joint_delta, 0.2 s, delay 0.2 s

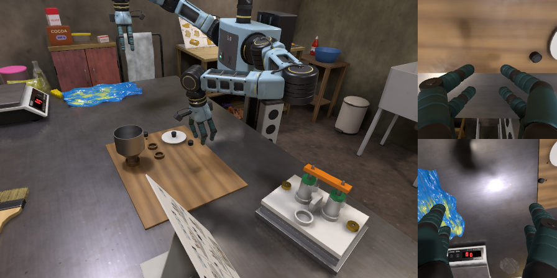R joints 124 30 -108 75 -62 98 132, 525 -169 334, 0 0 -100, 0 100 0, 112, tips 19 -66 131, 19 66 131, -19 66 131, -19 -66 131. L joints 68 84 -75 128 -89 92 -35, 327 312 110, -17 -2 -99, 18 -98 -1, 35, tips 19 25 131, 19 -26 131, -19 -25 131, -19 26 131. Torso joints 680. Base. Camera 587 1038 578, -31 -79 -53, -94 34 4

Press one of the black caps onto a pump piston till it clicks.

R500500500500501501500500 L483305458495432522502501i500499500m500500500r500501500
